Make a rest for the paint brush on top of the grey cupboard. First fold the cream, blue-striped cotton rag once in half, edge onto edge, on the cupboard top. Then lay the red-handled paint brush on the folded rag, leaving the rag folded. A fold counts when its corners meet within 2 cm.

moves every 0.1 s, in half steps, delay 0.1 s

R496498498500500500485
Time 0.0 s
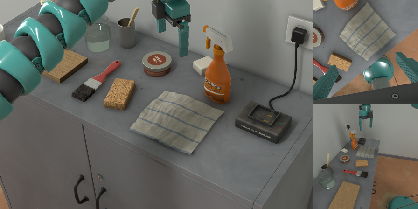C542 R507691520500600500543500410110e468630481

R498504496500496498500e509512491
R495516492500492498500e520532473
R491528487502488500500e523536463
R491532489502486500480e514524469
R491544483502478498500e512540465
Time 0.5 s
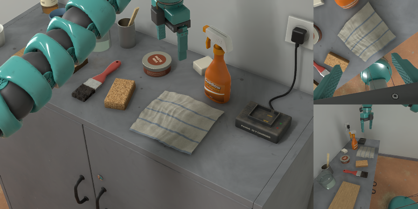C542 R506696518501600500550500414075e471636475

R489560479502470496479
R488574475504466498500
R486578475504464498480
R488586475504464498500
R488590477504466496488
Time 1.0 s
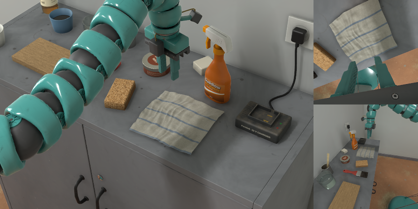C542 R504713512503600503572500430034e472652466

R487584479502472496500
R489570483502476498500
R493542489500486498500
hold
hold
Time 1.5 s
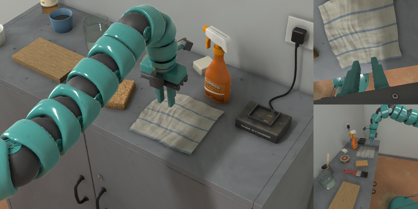C542 R502730508504600505584500446022e470664458

hold
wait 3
R496498502
R494498502
hold
hold
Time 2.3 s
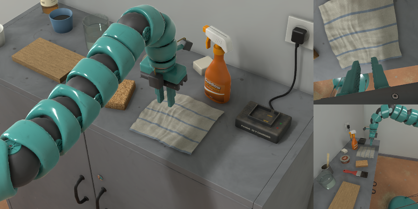C542 R502730508504600506584500446022e469664458

hold
R526512500504498498500
R554526498508498497500
R577538495510500495500
R586544496513500491500
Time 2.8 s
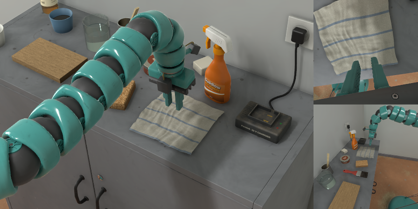C542 R509734508505599509585501447022e472666457

R584552496513500491500
R574556499511500493500
R550552505506500494500
R526544508
R508526505
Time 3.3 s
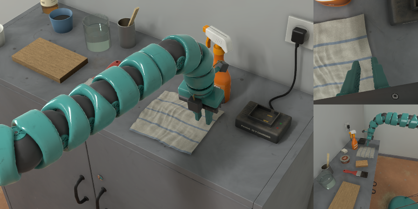C542 R528747508510598517585501447022e482672458

R500510500
hold
hold
hold
R498504502
R498508502
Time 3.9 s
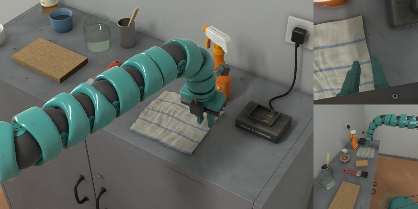C542 R528750508510598517585500447022e482674460

R498510502
R500510500
R500510500
R498508502
R498508502
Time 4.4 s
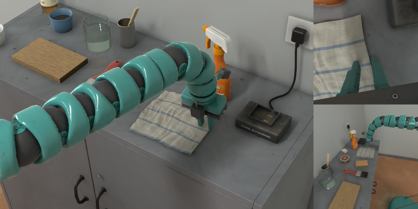C542 R529753508510598517585500447022e482676461

R500508500
R500510500
R498510502
R496508502
R496508502
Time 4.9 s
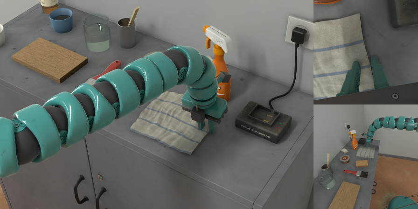C542 R529756509510598517585500447022e482678462

R496498500
hold
hold
hold
hold
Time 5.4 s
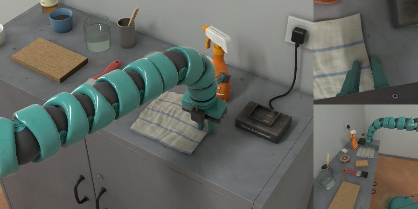C542 R529756509510598517585500447022e482678462

hold
R498500502498500498495
R498502502498500498489
R496502502500500500500
R494502502500500500486
R492502501
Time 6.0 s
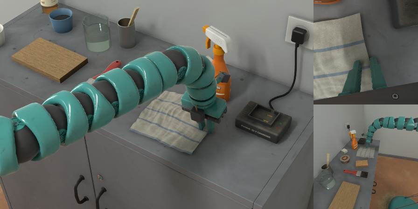C542 R529756509511598517585500447005e482678462

R492502501500502500495
hold
R492502501
R492502501
hold
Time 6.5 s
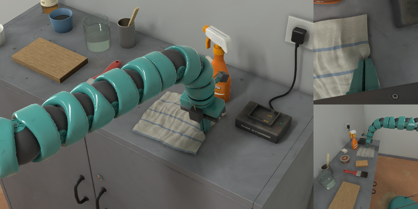C542 R528756510511598517584500446001e482678462

hold
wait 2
R498496500493500489500
R498490498485500479500
R496486498482498473500
R500480498482498471500
